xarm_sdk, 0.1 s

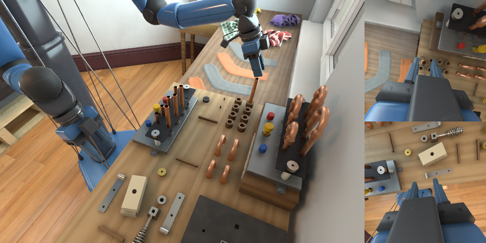R 388 -281 148, 38 0 -93, 0 -100 0, 40. L 712 200 183, 42 0 -91, 0 -100 0, 32. Base. Camera 736 -473 628, -30 59 -75, 91 42 -3
right.set_servo_cartesian([388.0, -280.5, 148.0, 180.0, -22.2, 0.1])
right.set_gripper_position(362)
left.set_servo_cartesian([712.1, 199.8, 183.4, 179.7, -24.6, 0.3])
left.set_gripper_position(287)
base.move(0.0, 0.0, 0.0)

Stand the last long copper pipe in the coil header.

right.set_servo_cartesian([387.4, -280.9, 148.1, 180.0, -22.2, 0.1])
left.set_servo_cartesian([713.9, 200.9, 169.0, 179.9, -25.0, 0.3])
base.move(0.0, -0.2, 0.0)
